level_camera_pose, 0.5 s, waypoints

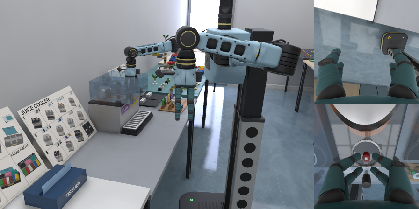R -151 472 1661, 0 100 0, 27 0 96, 23, tips 19 -20 131, 19 20 131, -19 17 130, -19 -17 130. L 89 300 822, 0 100 0, 8 0 100, 112, tips 19 66 131, 19 -66 131, -19 -66 131, -19 66 131. Base. Camera 677, 1 33 94, 100 -2 0
R462618665500600500527500596023t500500500i500500500m500500500r500500500 L522575456500600500508500600112t500500500i500500500m500500500r500500500 B500500500

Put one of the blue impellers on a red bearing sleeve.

R462616665t500501500m500503501r500497501
